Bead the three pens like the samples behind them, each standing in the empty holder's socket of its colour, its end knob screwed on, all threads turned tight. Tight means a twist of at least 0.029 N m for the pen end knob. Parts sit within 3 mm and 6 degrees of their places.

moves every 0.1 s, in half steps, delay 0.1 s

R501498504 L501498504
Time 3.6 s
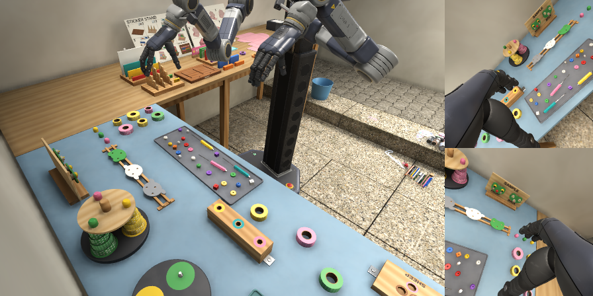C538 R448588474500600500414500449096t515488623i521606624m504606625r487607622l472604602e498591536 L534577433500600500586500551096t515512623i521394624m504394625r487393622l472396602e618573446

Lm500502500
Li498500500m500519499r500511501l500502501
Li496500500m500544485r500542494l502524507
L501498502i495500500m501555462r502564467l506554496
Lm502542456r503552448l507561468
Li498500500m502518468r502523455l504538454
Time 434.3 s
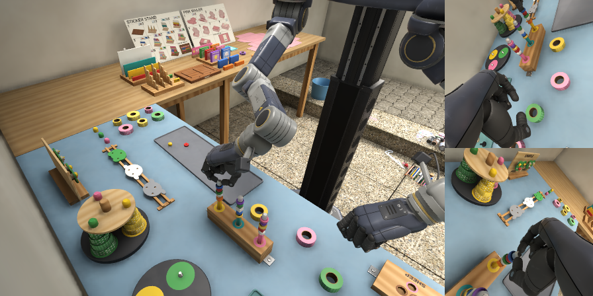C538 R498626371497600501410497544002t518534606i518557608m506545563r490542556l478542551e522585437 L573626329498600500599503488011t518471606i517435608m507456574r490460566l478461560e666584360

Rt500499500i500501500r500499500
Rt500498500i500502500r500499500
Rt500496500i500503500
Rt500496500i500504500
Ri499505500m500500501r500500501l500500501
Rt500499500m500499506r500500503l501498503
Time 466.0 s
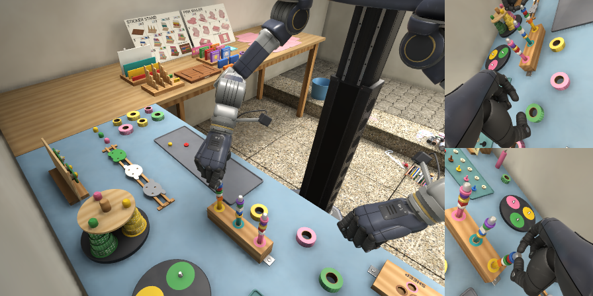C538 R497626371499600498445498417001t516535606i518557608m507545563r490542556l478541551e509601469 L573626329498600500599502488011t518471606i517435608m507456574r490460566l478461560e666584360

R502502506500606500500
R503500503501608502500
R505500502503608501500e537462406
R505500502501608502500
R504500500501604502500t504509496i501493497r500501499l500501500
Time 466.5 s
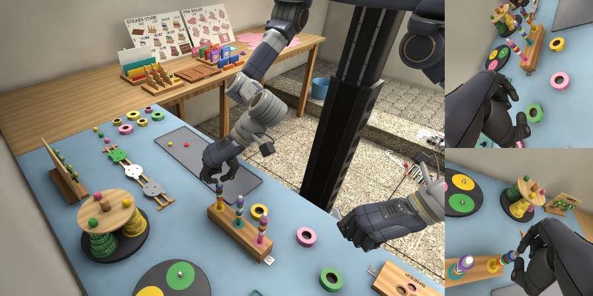C538 R497626372497600500400497504000t516536605i519555607m507545563r490542556l478541551e519595447 L573626329498600500599502488011t518471606i517435608m507456574r490460566l478461560e666584360

R504500500500596500500
R504498500500580500500t503506498i501495498
R503498501502544499500t502505499i501495498
R501498502500502500500t502504499
R498498501500460500500t502501500i501497499
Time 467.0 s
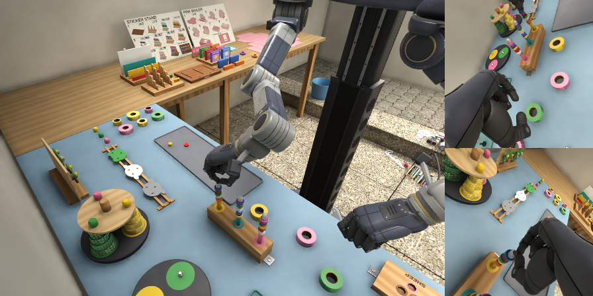C538 R498626372497600501416497554000t516539605i519553607m507545563r490543556l478542551e528585434 L573626328498600500599503488011t518471606i517435608m507456574r490460566l478461560e666584360

R498498501500440500500i500498499m500500501r500500501l501499501e466538547
R500498500500460500500t501500500i500498500m500500502r500499502l501499502
Ri500499500m500499504r500499503l501499503
Rt501500500m500499504r500499504l501499503
Rm500499504r500499504l501499503
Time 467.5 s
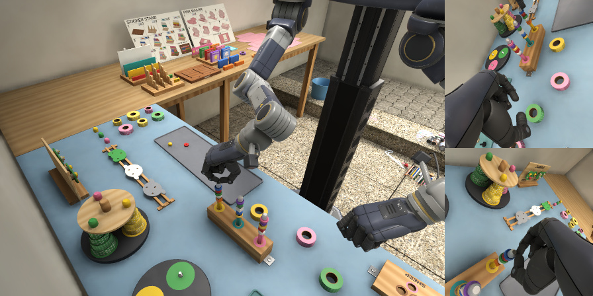C538 R498626372497600501405497529000t517539605i519553607m507544566r490542559l479541553e523590441 L573626329498600500599503488011t518471606i517435608m507456574r490460566l478461560e666584360

Rt500499501m500500504r500499503l500499503
R500500500m500500502r500500501l500500501
Rt500500499i500499500m500500499r500500499l500500499
Rt500499499i500501500r500500498
Rt500498499i500503500m500500498r500500498
Rt500496500i499505500l500501499
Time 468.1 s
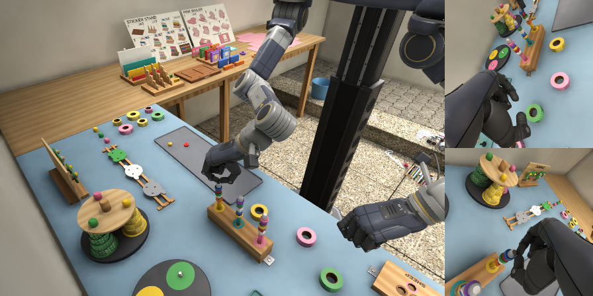C538 R498626372497600501404497529000t517537605i519553607m507544568r490541560l478540554e523590441 L573626329498600500599503488011t518471606i517435608m507456574r490460566l478461560e666584360

Rt500494500i499508500r500501500
Rt500494501i498511500m500500502r500500502l500500502
Ri498511500m500501504
Rt500497501i499504500m500500506
Ri500500501r500500502l500500502
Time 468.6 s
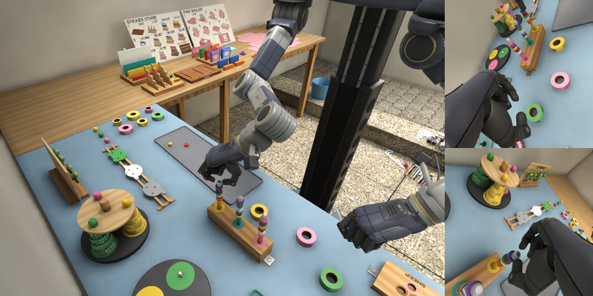C538 R498626372497600501404497529010t517530606i517566607m507544571r490541562l478540556e523590441 L573626328498600500599502488011t518471606i517435608m507456574r490460566l478461560e666584360

hold
Rr500500502
Ri500499500m499500501r500500502l501500501
Rr500500502
R499498503500490500500l500500501
R499498503500466500500r500499501l500499501
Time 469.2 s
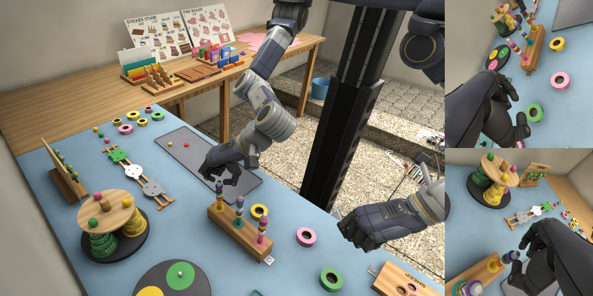C538 R498626372497600501403497526009t517529606i518565608m506543574r490541565l478540558e523591441 L573626328498600500599503488011t518471606i517435608m507456574r490460566l478461560e666584360

R499500503500444500500r500499501
R497500503499436498500
R498498505500444500500l501500501
R502498504500468500500
hold
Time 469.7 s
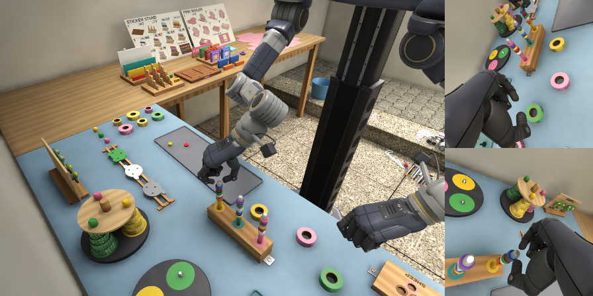C538 R497626372497600500402497479009t517529606i518565608m506543574r490540566l479539560e517598453 L573626329498600500599502488011t518471606i517435608m507456574r490460566l478461560e666584360

hold
hold
R499498498t500505500i500495500
R500498496
R501500497i501495500
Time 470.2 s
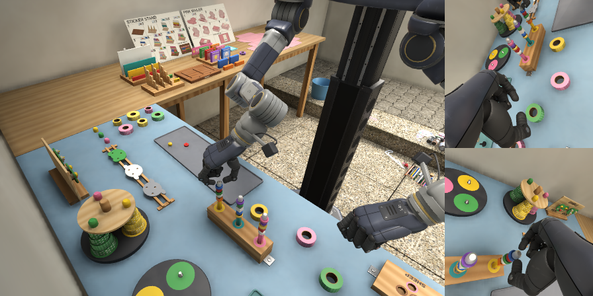C538 R497626371497600500402497479005t517533606i518562608m506543574r490540566l479539560e517597452 L573626329498600500599503488011t518471606i517435608m507456574r490460566l478461560e666584360

Ri501494499
hold
R502498504498508501500t500498500i500498499
R500498504498546501500t501503498i501496498m500500498r500500498l500500498
R500500504500584500500t501507496i501494496m500500497r500500497e533456428
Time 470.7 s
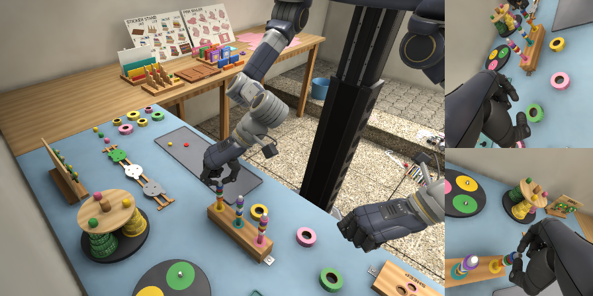C538 R497626371497600500400497494002t517533606i519558608m506543574r490540566l479539559e519596449 L573626329498600500599502488011t518471606i517435608m507456574r490460566l478461560e666584360

R502498504500594500500t501508496i501493496l501500497
R500498504500592500500t501509496i501491496m500500497r500500497
R500498506500566500500t502507497i501492496m500500497r500500497l501500498
R501498508500528500500t504508497i502491496m500500497r500500497l500500498
R499500507500482500500t504505498i501494497m500500497r500500497l500500498
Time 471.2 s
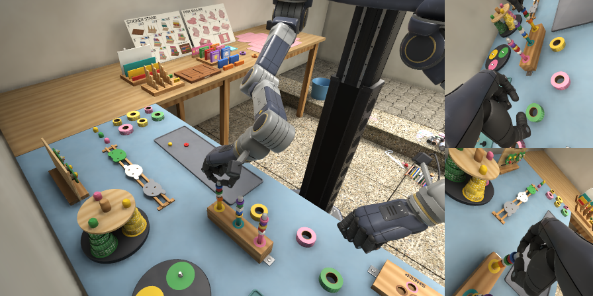C538 R498626371498600501418497557001t515535606i518558608m506543569r490540561l479540556e528583433 L573626328498600500599503488011t518471606i517435608m507456574r490460566l478461560e666584360

R498500505500440500500t504506497i502493496m500500497r500500497l500500498
R498500505500430500500t503507496i501492495m500500497l500501498
R500500504500458500500t502508496i502491495m500500497r500501498l500501498
Ri501491495l500501498
R501500502500498500500m500501498
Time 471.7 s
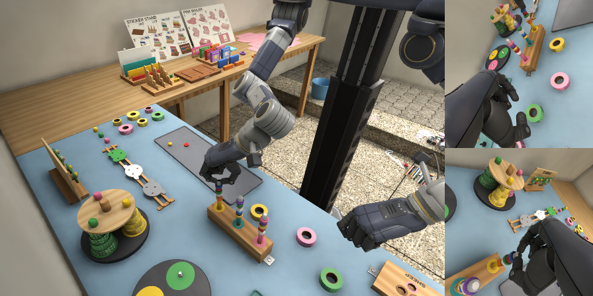C538 R497626372497600501402497521001t518535605i519557608m506544564r491540558l479541552e522592443 L573626329498600500599502488011t518471606i517435608m507456574r490460566l478461560e666584360

Rr499501499l500501499
hold
Rt500505498i501494497r500501499
Rt500501499i500498499r501500500
Rt500499500i500501500r501499501l500499500
Rt500497501i500503500r500499501
Rt500496501i499504500
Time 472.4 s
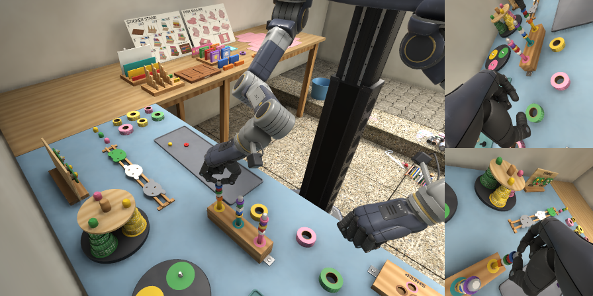C538 R497626371497600501402497520003t518534606i518559608m506544563r491541557l478541551e522592443 L573626328498600500599503488011t518471606i517435608m507456574r490460566l478461560e666584360

Rt500494501i499507500m500499502r500500501l500500501
Rm500499505r500500502l500500503
Rt500498500m500498507r499501505l501499503
Rm500499507r499500504l501499506
Rm500500506
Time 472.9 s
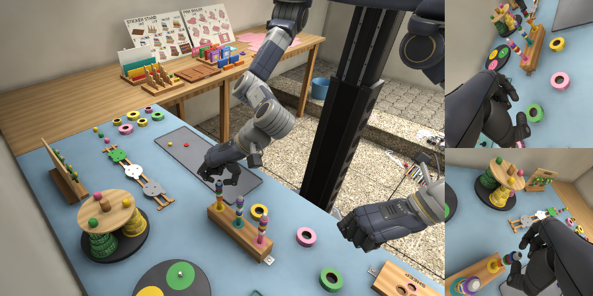C538 R497626372497600501402497520011t518528606i517566608m506542570r490541562l479540555e522592443 L573626329498600500599503488011t518471606i517435608m507456574r490460566l478461560e666584360

Rm500501504r500500502l500499504
Ri500499499r500500502l500500502
R499494503498498501500r500500502l500500501
R499488503498490501500r500500502
R500482504500482500500e483498511
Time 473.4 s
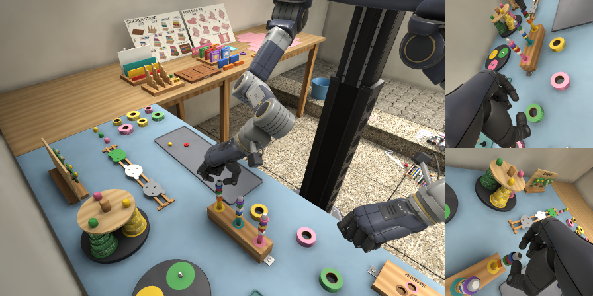C538 R497625371497600500401497517011t518528606i517565608m506543574r490541565l478539559e522593444 L573626328498600500599503488011t518471606i517435608m507456574r490460566l478461560e666584360

R499474509500472500500
R499468513500466500500r500500501
R500472522500464500500
R500478530500464500500
R499482535500464500500
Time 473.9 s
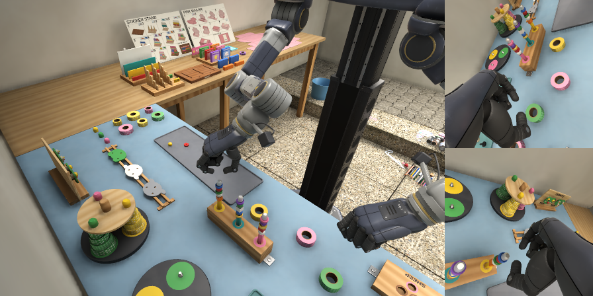C538 R497618375497600499401497486011t518528606i517565608m506543574r490540566l478539559e516596453 L573626329498600500599503488011t518471606i517435608m507456574r490460566l478461560e666584360

R499484535500464500500
R499486535500464500500
R499488535500464500500
R500492537500464500500e485516552
R500494537500464500500
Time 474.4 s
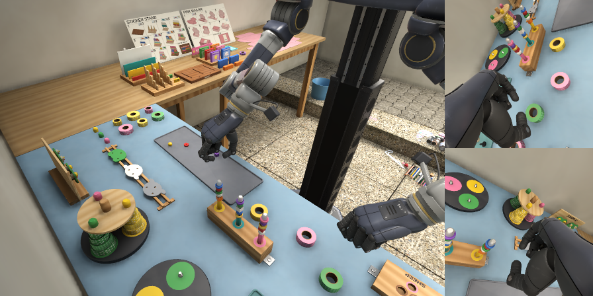C538 R497615385497600498412497452011t518528606i517565608m506543574r490540566l478539559e511602467 L573626329497600500599503488011t518471606i517435608m507456574r490460566l478461560e666584360

R498494538500464500500
R498496538500462500500
R500498537500464500500
R501502539500464500500
R501504539502464499500
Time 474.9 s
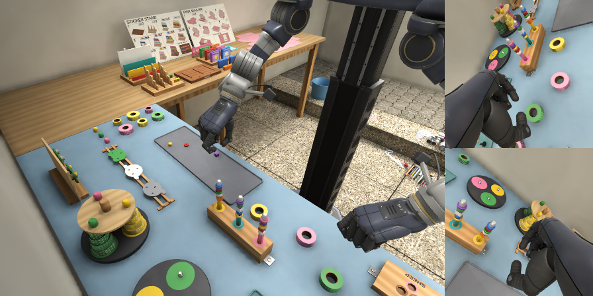C538 R497614394498600497435496425011t518528606i517565608m506543574r490540566l478539559e512607481 L573626329498600500599503488011t518471606i517435608m507456574r490460566l478461560e666584360

R500506537502464499500
R499508535500464500500
R499512535500464500500
R499514535500464500500e509508542
R501514534500464500500
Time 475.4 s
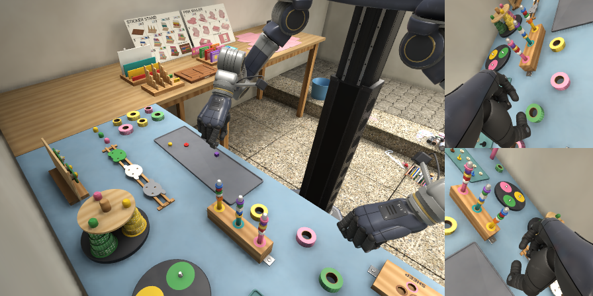C538 R497617404498600497464497407011t518528606i517565608m506543574r490540566l478539559e515611493 L573626329498600500599503488011t518471606i517435608m507456574r490460566l478461560e666584360

R501514532500464500500
R499514529499466498500
R499512524500474500500
R501508517500484500500
R501504508
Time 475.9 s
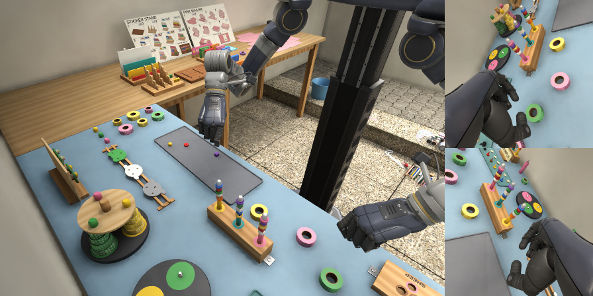C538 R497620410499600497491497400011t518528606i517565608m506543574r490540566l478539559e518612499 L573626329498600500599502488011t518471606i517435608m507456574r490460566l478461560e666584360

R499500503500498500500
R501500502
hold
hold
hold
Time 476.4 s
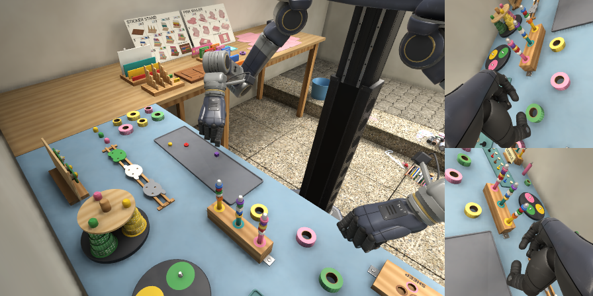C538 R497621410499600497492497400011t518528606i517565608m506543574r490540566l478539559e518612499 L573626329498600500599502488011t518471606i517435608m507456574r490460566l478461560e666584360

hold
hold
hold
hold
hold
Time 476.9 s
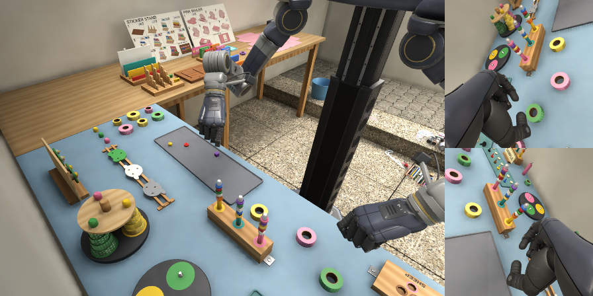C538 R497621410499600497492497400011t518528606i517565608m506543574r490540566l478539559e518612499 L573626329498600500599502488011t518471606i517435608m507456574r490460566l478461560e666584360

done
